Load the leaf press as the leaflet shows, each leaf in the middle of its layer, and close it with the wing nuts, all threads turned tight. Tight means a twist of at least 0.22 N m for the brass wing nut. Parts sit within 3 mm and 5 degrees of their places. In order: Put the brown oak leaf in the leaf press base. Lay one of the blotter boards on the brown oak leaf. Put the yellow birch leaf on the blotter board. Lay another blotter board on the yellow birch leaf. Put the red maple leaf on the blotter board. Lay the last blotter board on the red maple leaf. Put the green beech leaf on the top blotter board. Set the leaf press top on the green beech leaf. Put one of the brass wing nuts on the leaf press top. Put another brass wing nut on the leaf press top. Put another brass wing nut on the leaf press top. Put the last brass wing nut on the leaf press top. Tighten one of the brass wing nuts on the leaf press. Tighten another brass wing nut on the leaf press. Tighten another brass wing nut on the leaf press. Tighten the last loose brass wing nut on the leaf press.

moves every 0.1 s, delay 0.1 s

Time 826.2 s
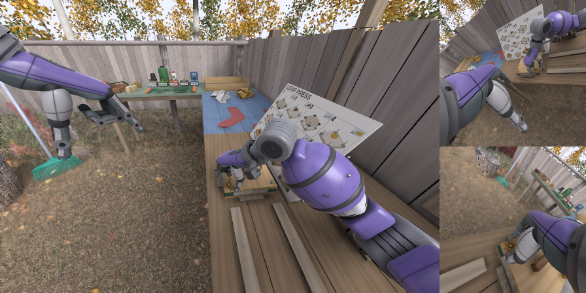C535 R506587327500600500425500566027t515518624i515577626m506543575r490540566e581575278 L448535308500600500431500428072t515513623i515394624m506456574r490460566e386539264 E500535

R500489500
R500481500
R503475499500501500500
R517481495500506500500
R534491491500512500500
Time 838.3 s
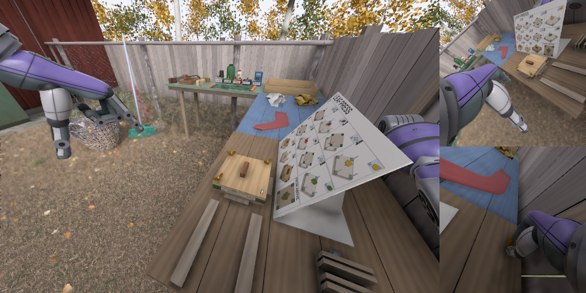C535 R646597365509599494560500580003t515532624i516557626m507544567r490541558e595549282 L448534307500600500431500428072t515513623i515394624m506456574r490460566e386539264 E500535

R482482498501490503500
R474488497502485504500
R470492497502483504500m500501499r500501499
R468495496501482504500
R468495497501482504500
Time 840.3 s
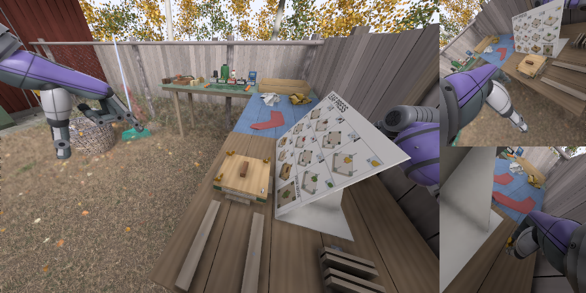C535 R622588363500600500520500598004t515532624i516557626m507545563r490543555e603560270 L448534307500600500431500428072t515513623i515394624m506456574r490460566e386539264 E500535

B504529472
B505531468
B505534466
B505536464
B505538463
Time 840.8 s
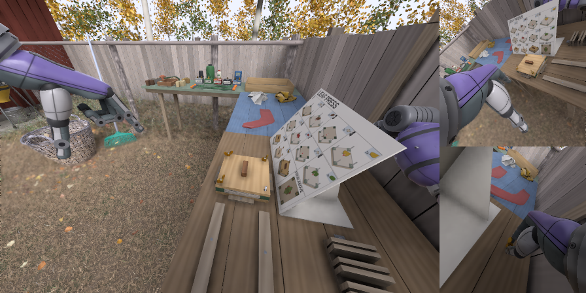C535 R622588363500600500520500598004t516533625i516558626m507545563r490543555e604560271 L448534307500600500431500428072t515513623i515394624m506456574r490460566e387539262 E500535

B505537463
B506539462
B506538462
B505537463
B505536464
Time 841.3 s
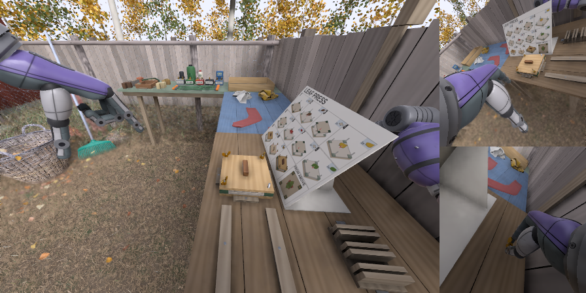C535 R622587363500600500520500598004t516533625i516558626m507545563r490543555e603560270 L448534307500600500431500428072t515513623i515394624m506456574r490460566e386539264 E500535

B505535466
B505532468
B504529471
B503526474
B503524477
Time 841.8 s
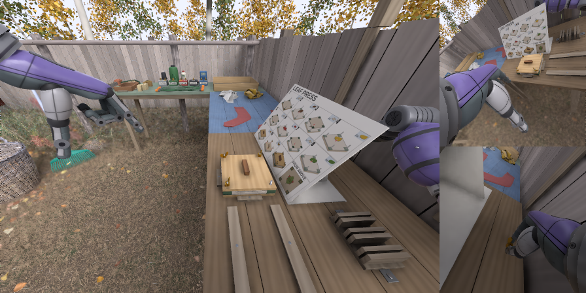C535 R623587363500600500520500598004t516533625i516558626m507545563r490543555e603560270 L448534308500600500431500428072t515513623i515394624m506456574r490460566e387539264 E500535

B503520480
B502516484
B501511489
B501507493
hold
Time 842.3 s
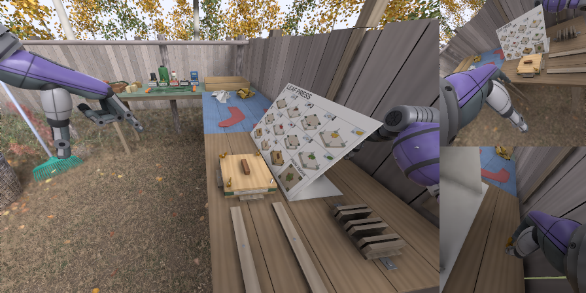C535 R622588363500600500520500598004t516533625i516558626m507545563r490543555e603560270 L448534308500600500431500428072t515513623i515394624m506456574r490460566e387539264 E500535

hold
hold
hold
hold
hold
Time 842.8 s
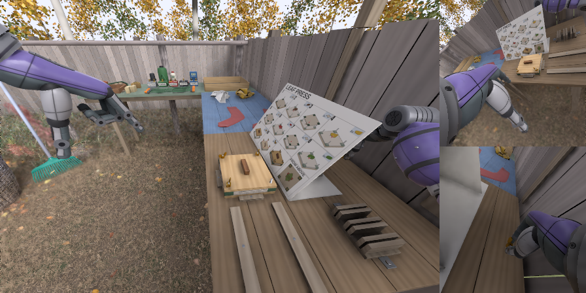C535 R622588363500600500520500598004t516533625i516558626m507545563r490543555e603560270 L448534307500600500431500428072t515513623i515394624m506456574r490460566e386539264 E500535

hold
R501500487
R502499474500499500500
R504499462500498500500
R505499455
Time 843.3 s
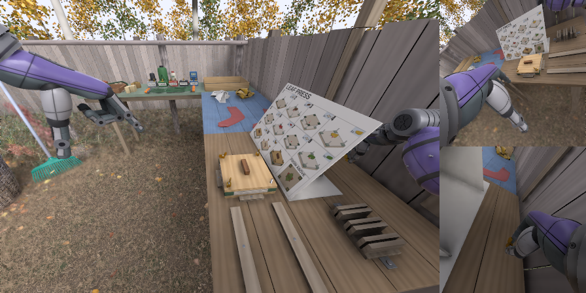C535 R623587356500600500519500598004t516533625i516558626m507545563r490543555e606562265 L448534307500600500431500428072t515513623i515394624m506456574r490460566e386539264 E500535

R505500451500498501500
R504499449499498501500t500510497
R504499447499497500500e519496446
R503498448e511502449
R498498450499497501500e502511456
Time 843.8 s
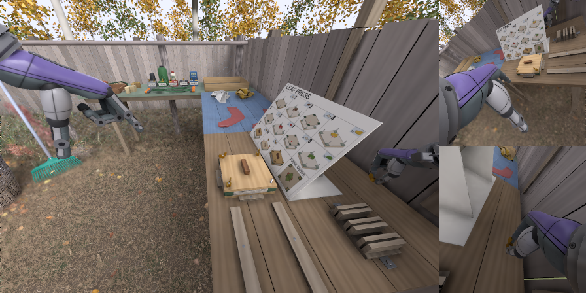C535 R625587329501600501515499599003t515533625i516558626m507545563r490543555e618562238 L448534307501600500431500428072t515513623i515394624m506456574r490460566e386539264 E500535

R492497456499497501500e496515465
R482496464499497500500
R471495473499497500500
R460493480499497501500
R453492485499497501500
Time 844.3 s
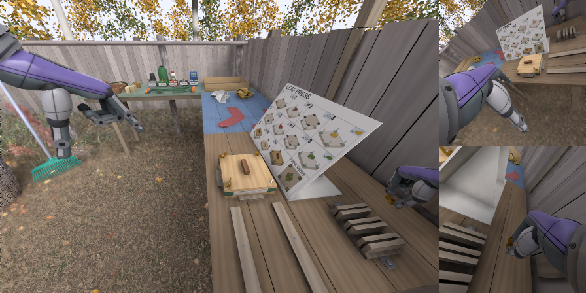C535 R618585311501600501510499599003t515533625i516558626m507545563r490543555e617570220 L448534308500600500431500428072t515513623i515394624m506456574r490460566e386539264 E500535

R450492488499497500500
R449492489499497500500
R450492492500496501500
R450492495500494501500
R450493502500492501500
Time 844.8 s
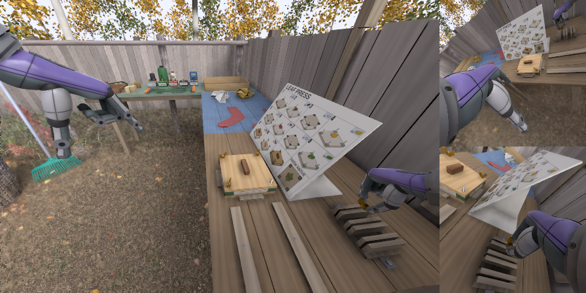C535 R589580304501600501503499600003t515533625i516558626m507545563r490543555e617570221 L448534307500600500431500428072t515513623i515394624m506456574r490460566e386539264 E500535

R450493508500490501500e506481532
R452494514500488501500e500488540
R452494519500486501500e493495547
R452494522500486501500e483506553
R452494524500486500500
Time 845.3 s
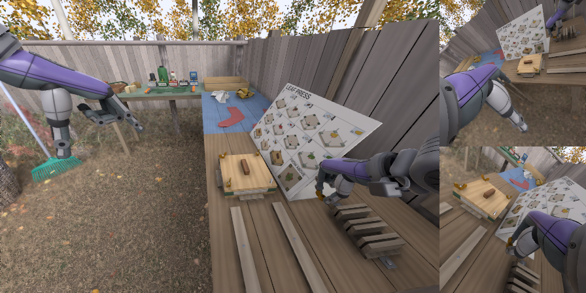C535 R563577310501600500482500598003t515533625i516558626m507545563r490543555e618562239 L448534307500600500431500428072t515513623i515394624m506456574r490460566e386539264 E500535

R457497528501488498500
R462499533502490497500
R471502535502494495500
R481505533502497494500
R489511523502498496500
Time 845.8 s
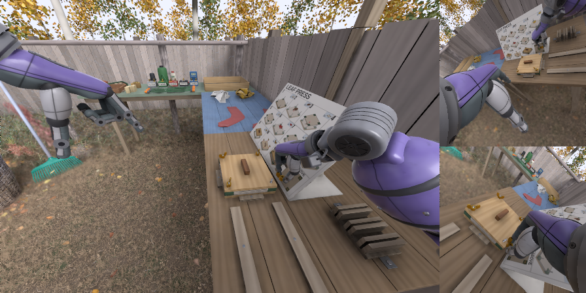C535 R543576326507600502466501594003t515533625i516558626m507545563r490543555e602568265 L448534307500600500431500428072t515513623i515394624m506456574r490460566e386539264 E500535

R495515512502499498500
R499512504
hold
hold
R500500500
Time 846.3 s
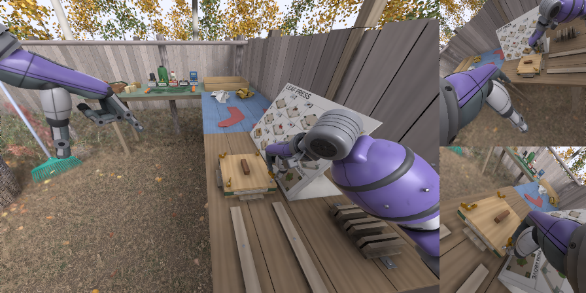C535 R541581331510599504465500594003t515533625i516558626m507545563r490543555e598570269 L448534307500600500431500428072t515513623i515394624m506456574r490460566e386539264 E500535

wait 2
R499502501
R499504501
R499505501
R500505501
R500505500
